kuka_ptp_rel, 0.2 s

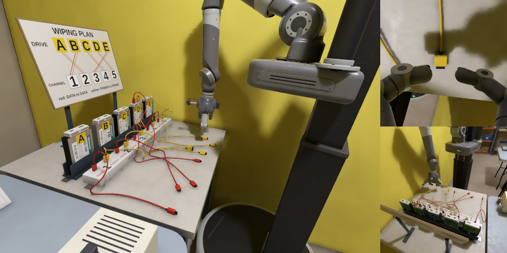R joints 5 54 0 131 23 -9 38, 405 -45 61, 2 -5 -100, 49 -87 6, 30, tips 0 -27 158, 30 125 157, 0 26 160, -30 124 157. Torso joints 863. Base. Camera -53 755 454, 52 -76 -39, -80 -59 8

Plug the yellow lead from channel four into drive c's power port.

PTP_REL {A1 0.72, A2 3.13, A3 0.66, A4 -1.60, A5 0.17, A6 -1.91, A7 0.49}
GRIP(30.3)
